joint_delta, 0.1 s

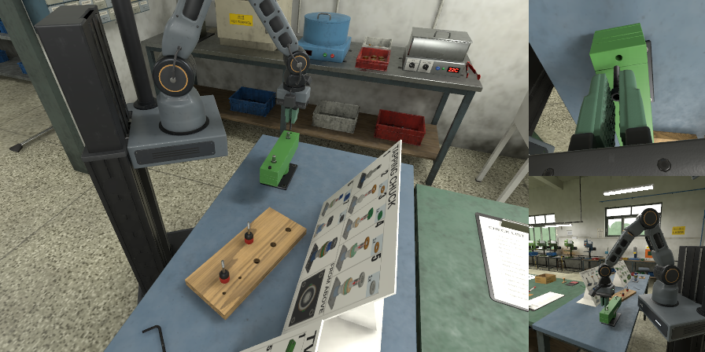R joints 8 19 128 0 34 -62, 407 -47 166, 0 0 -100, 81 -58 0, 8. Torso joints 587. Base. Camera 80 -898 645, 21 75 -63, 97 -26 1

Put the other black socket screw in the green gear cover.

R501503499503498495492 B500500500
